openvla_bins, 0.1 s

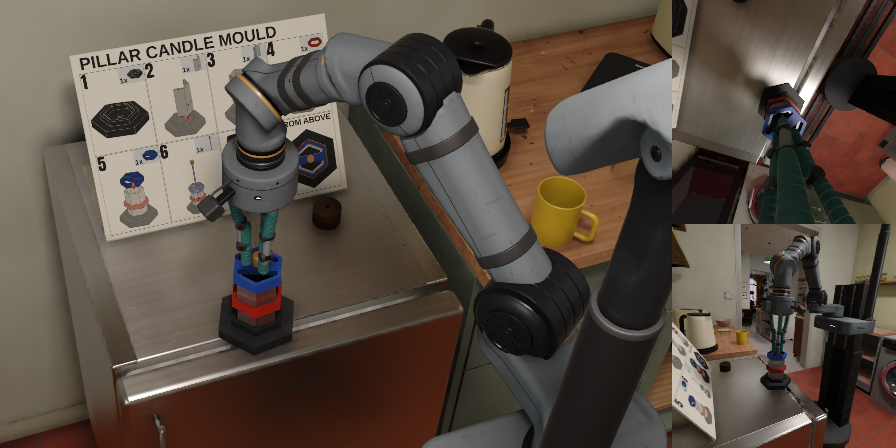R -111 48 1509, -7 70 71, 100 6 4, 18. Camera 1242, 6 -71 -70

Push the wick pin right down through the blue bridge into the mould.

128 127 128 128 128 128 61
